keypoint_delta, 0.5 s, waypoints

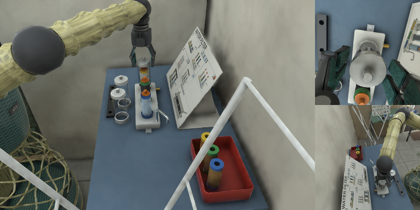R -77 540 976, 0 100 1, 100 0 -6, 70. Camera 721, -2 63 78, 100 3 0

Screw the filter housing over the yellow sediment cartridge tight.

R499499500542501420461499581
